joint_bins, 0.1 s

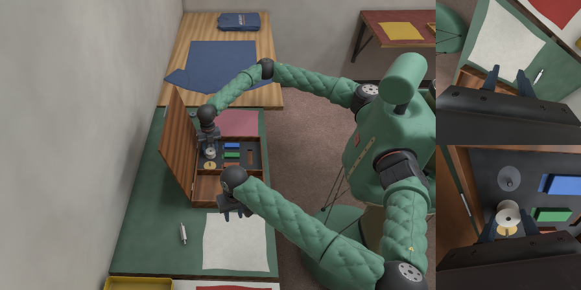R joints 89 37 -87 95 -82 84 -47, 816 -89 49, -6 19 -98, -96 -27 1, 49. L joints 132 61 -124 111 -71 87 -26, 695 379 201, 0 0 -100, 94 34 0, 38. Torso joints 498. Base. Camera 689 1015 1189, 6 -71 -70, -100 -5 -3

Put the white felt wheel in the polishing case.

127 128 128 128 128 128 128 90 128 128 128 128 128 128 128 89 128 128 128 128
